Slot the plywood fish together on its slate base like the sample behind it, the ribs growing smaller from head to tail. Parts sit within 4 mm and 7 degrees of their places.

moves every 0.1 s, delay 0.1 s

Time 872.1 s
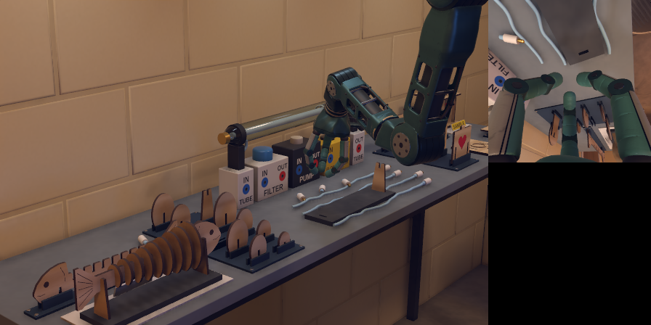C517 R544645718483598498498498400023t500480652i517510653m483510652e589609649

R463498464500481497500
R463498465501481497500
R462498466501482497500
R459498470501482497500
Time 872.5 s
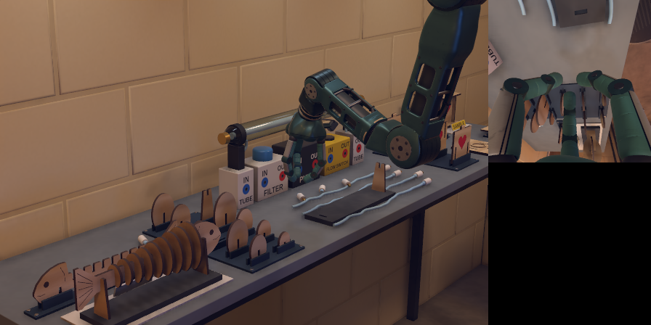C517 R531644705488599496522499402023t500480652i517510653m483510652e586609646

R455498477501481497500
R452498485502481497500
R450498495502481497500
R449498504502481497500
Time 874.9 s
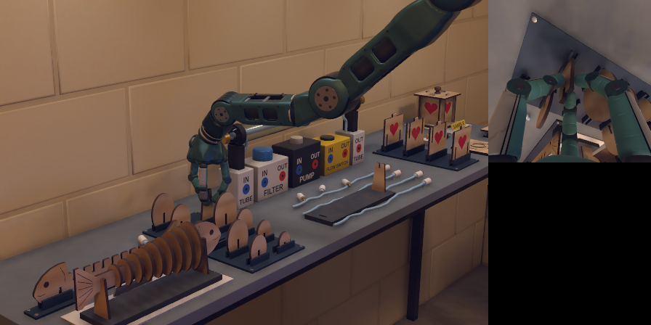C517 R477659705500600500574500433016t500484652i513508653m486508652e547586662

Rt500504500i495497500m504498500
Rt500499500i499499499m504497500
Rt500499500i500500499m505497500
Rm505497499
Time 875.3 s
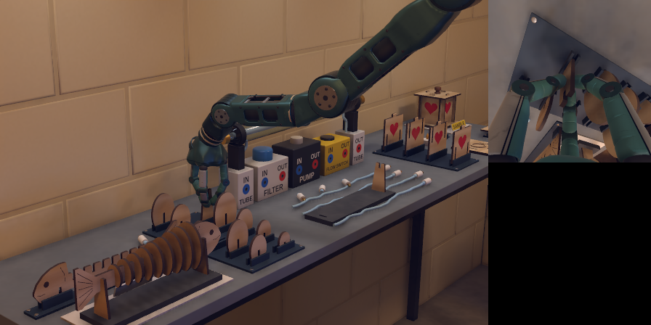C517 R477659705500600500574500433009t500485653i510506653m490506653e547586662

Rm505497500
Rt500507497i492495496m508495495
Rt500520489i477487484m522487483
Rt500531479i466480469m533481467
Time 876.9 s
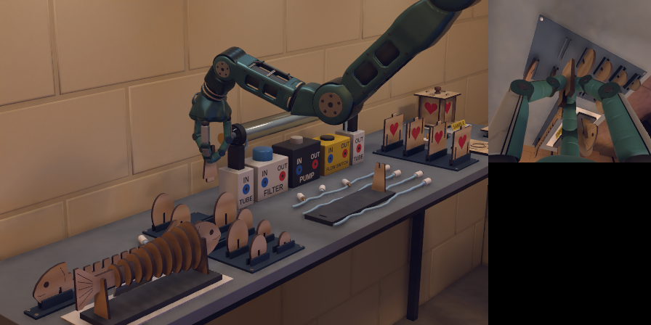C517 R482631701500600500565500424000t500487651i505503650m495503651e552592658

R531504486500520499500
R532506492500520499500
R532507497499519499500
R532507502499519499500
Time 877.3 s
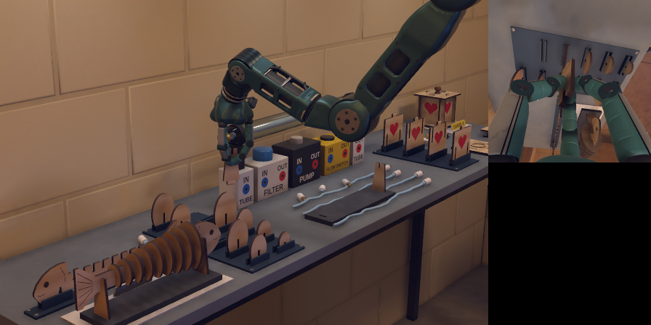C517 R495632696499600500541500409000t500487651i505503650m495503651e559598653

R532506505499519499500
R532506508500520499500
R532506511500520499500
R531506512500519499500
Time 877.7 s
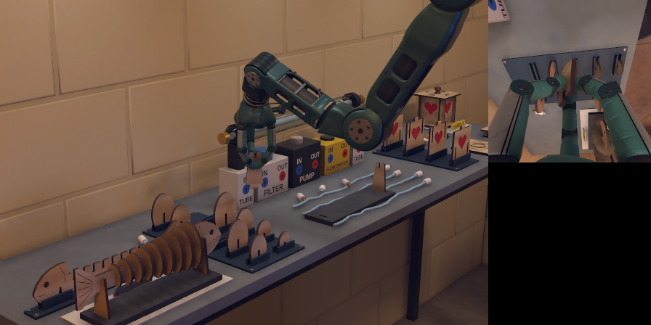C517 R507635698500600499518499402000t500487651i505503650m495503651e564601652

R531506513499519499500
R530506513499519500500
R530506513500519500500
R530506513500519499500
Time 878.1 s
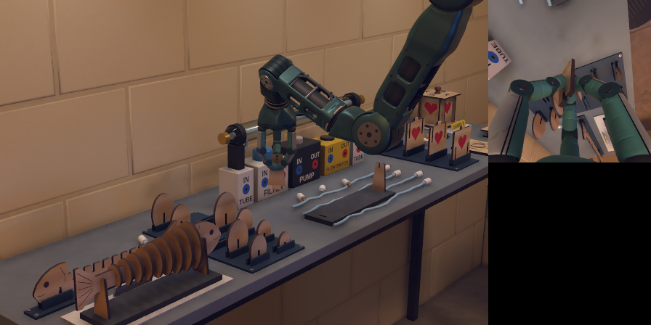C517 R520637703499600498490498401000t500487651i505503650m495503651e570603653

R530506513500520499500
R531506513500520500500
R531506513500519500500
R530508514500519500500
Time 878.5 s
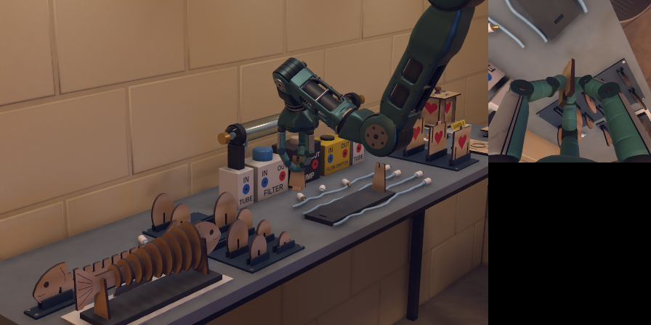C517 R533640708499600498462498407000t500487651i505503650m495503651e574605654

R529511513500519499500
R525519511500516499500
R520527508500512500500
R511528505500507500500
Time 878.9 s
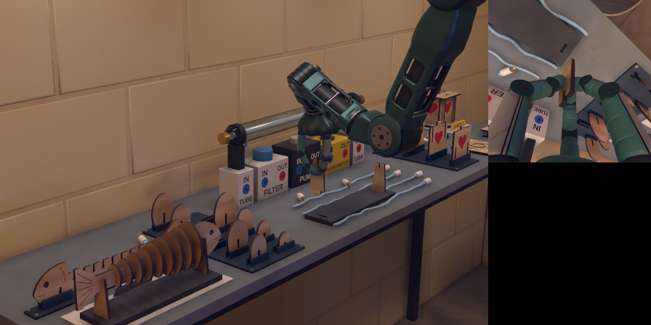C517 R546646714498600498438498422000t500487651i505503650m495503651e580606655

R505523502500504500500
R501513500
R500505499
hold
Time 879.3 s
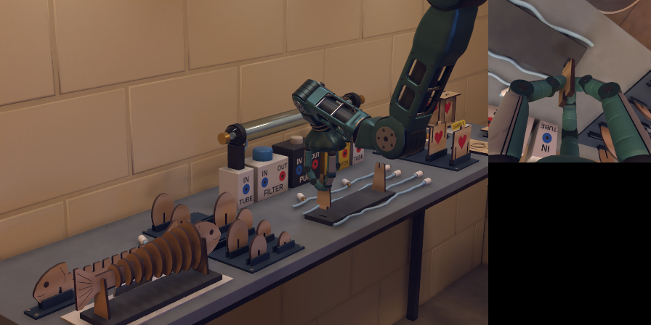C517 R548654715498600498434497425000t500487651i505503650m495503651e581606654

hold
R500500500
R500502501500499500500
R499504501
R499506500499499499500
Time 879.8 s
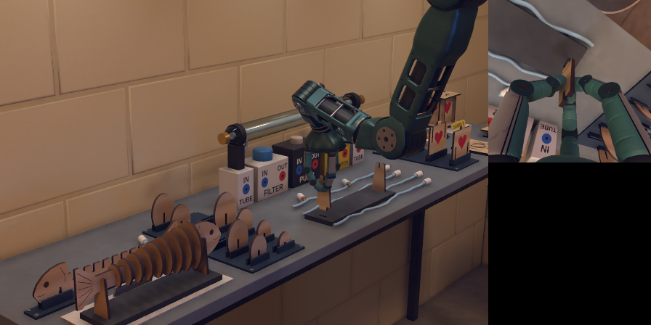C517 R548655715498600498434497425000t500487651i505503650m495503651e581606654

R499506500
R500505500
R500505500
R501505500
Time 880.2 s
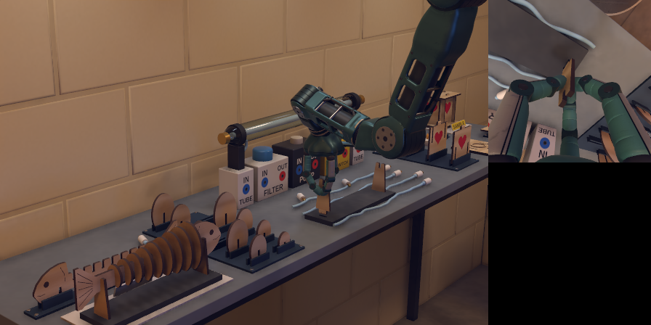C517 R547657715499600497435497424000t500487651i505503650m495503651e580606655

R500505500
R500505500
R500505500
R500506500
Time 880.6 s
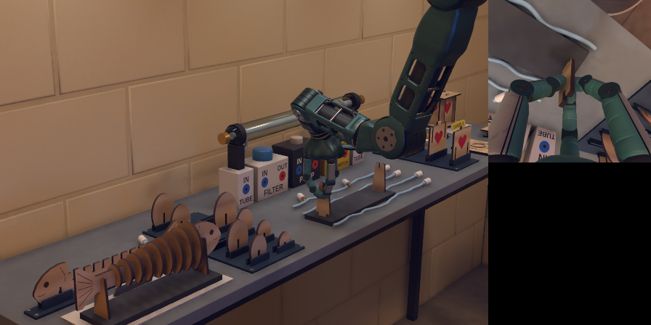C517 R548659715499600497435497424000t500487651i505503650m495503651e581606654

R500507500
R500507500
R500506500
R500505500
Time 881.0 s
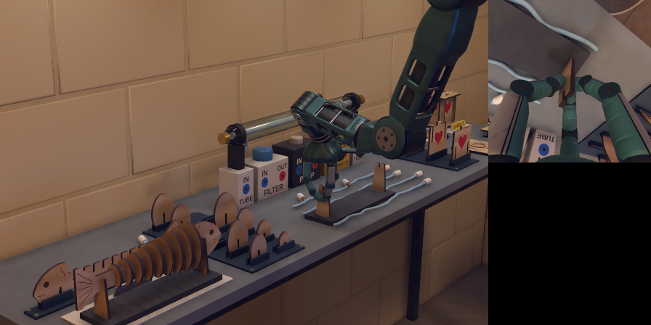C517 R548661715499600497435497424000t500487651i505503650m495503651e581606654

hold
hold
R500502500
R501500500t500524485i473484477m528484475
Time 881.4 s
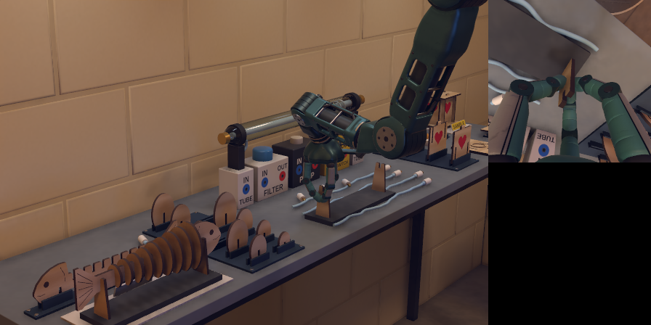C517 R547661715499600498435497424000t500487651i505503650m495503651e581606654

R501499500t500509496i490494494m511494493
Rt500499500i501500500m499500500
Rt500499500
Rt500499499i501501499m499501499
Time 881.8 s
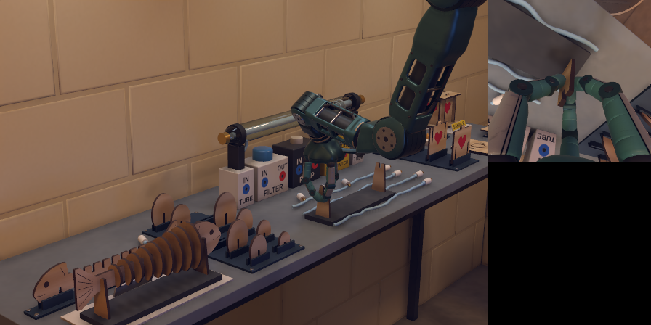C517 R548661715499600497435497424004t500485652i507504651m493504652e581606654

Rt500499499i501501499m499501499
Rt500496500i506503500m495503500
Rt500494500i507504501m491505500
Ri508504502m491505501
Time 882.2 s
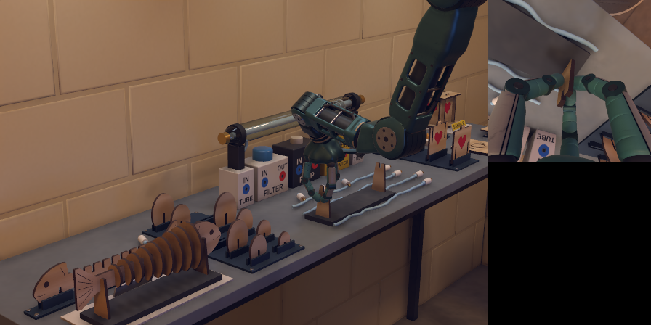C517 R548661715499600497435497424011t500481652i510506650m490505651e581606654

Rt500499501
Rt500502500m497501501
Rt500503501
Rt500502500
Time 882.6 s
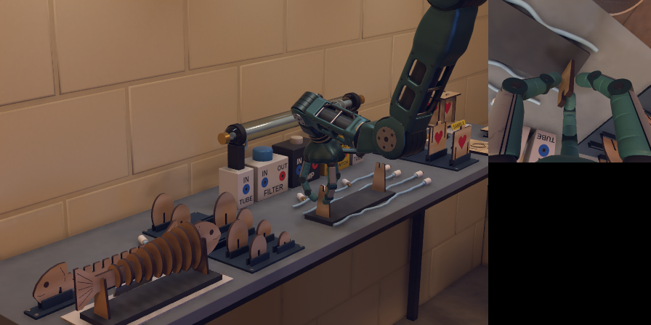C517 R548661715499600497435497424023t500479652i516509652m483510652e581606654

hold
hold
R500490500
R500480500
R499471500
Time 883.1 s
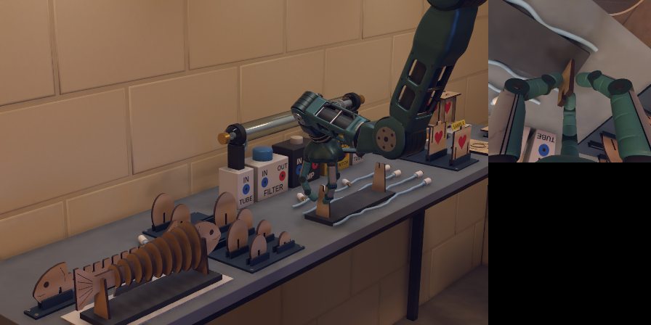C517 R548660715499600497435497424022t500481652i516509652m483510652e581606654

R500466500
R500458500
R500455500
R500466500
